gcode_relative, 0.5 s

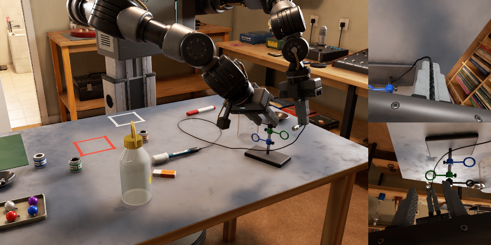R 705 -61 154, 7 72 -69, -96 -14 -25, 40. L 707 110 110, 27 -1 -96, 95 14 26, 3. Base. Camera 1248 -763 504, -73 57 -38, 62 78 0

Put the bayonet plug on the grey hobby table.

T2 G91 G1 X-10.6 Y-2.6 Z-2.4 A0.0 B0.0 C0.0 S0.0
